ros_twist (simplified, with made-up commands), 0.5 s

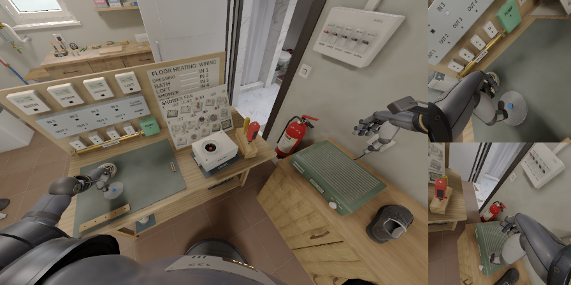R 470 -401 388, 0 1 -100, 99 -14 0, 61, tips 16 9 124, 21 85 125, 4 85 125, -13 85 122, -27 87 109. L 345 548 67, 0 0 -100, -91 -42 0, 13, tips 17 -27 106, 17 -67 107, 6 -43 74, -10 -40 66, -21 -39 59. Base. Head 8 50. Camera 126 11 717, 64 9 -77, 14 -99 0

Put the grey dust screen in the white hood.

right_twist: {linear: {x: 0.000, y: 0.000, z: 0.000}, angular: {x: 0.00, y: 0.00, z: 0.00}}
right_gripper: {position: 0.061}
right_thumb: {thumb_x: 0.000, thumb_y: 0.000, thumb_z: 0.000}
right_index: {index_x: 0.000, index_y: 0.000, index_z: 0.000}
right_middle: {middle_x: 0.000, middle_y: 0.000, middle_z: 0.000}
right_ring: {ring_x: 0.000, ring_y: 0.000, ring_z: 0.000}
right_little: {little_x: 0.000, little_y: 0.000, little_z: 0.000}
left_twist: {linear: {x: -0.025, y: -0.004, z: -0.025}, angular: {x: 0.00, y: 0.00, z: 0.02}}
left_gripper: {position: 0.013}
left_thumb: {thumb_x: 0.000, thumb_y: 0.000, thumb_z: 0.000}
left_index: {index_x: 0.000, index_y: 0.000, index_z: 0.000}
left_middle: {middle_x: 0.000, middle_y: 0.000, middle_z: 0.000}
left_ring: {ring_x: 0.000, ring_y: 0.000, ring_z: 0.000}
left_little: {little_x: 0.000, little_y: 0.000, little_z: 0.000}
cmd_vel: {linear: {x: 0.000, y: 0.000}, angular: {z: 0.000}}
head: {pan: 0.00, tilt: 0.00}
